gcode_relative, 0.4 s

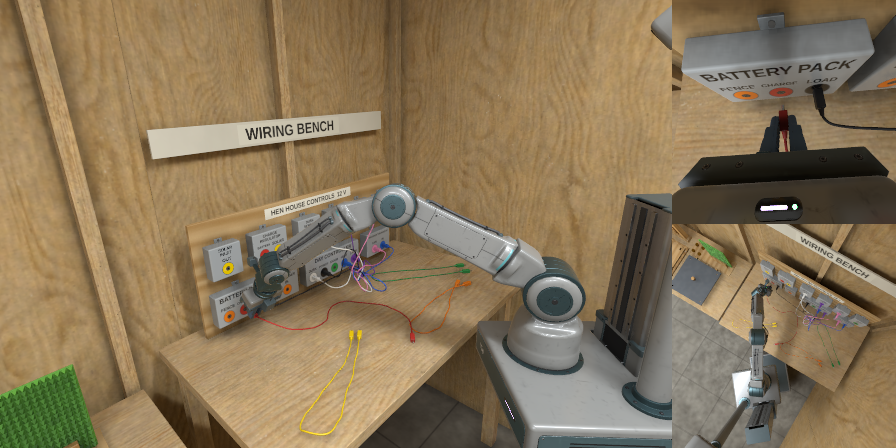R 797 -185 76, 44 -37 -82, -65 -76 0, 12. Base. Camera 445 765 658, 9 -95 -31, -100 -8 -5

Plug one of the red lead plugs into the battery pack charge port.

G91 G1 X1.9 Y-1.2 Z-0.1 A0.0 B0.0 C0.0 S0.3
